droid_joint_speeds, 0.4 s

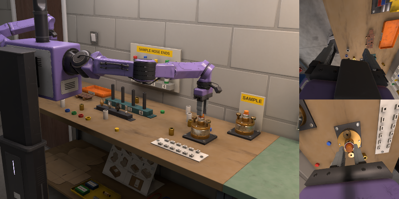R joints 136 88 38 69 -55 -102 -69, 410 -677 137, 0 0 -100, -99 15 0, 29. L joints 153 78 45 111 61 128 -133, 420 385 307, -1 0 -100, 89 -46 -1, 94. Torso joints 779. Base. Camera -958 -1215 646, 81 50 -30, 53 -85 2

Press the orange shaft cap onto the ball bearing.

[-0.07, -0.04, -0.05, -0.04, 0.02, 0.12, -0.08, 0.70, -0.02, -0.02, 0.01, -0.01, 0.02, -0.02, 0.02, 0.00, 0.001, 0.000, 0.000, 0.000]
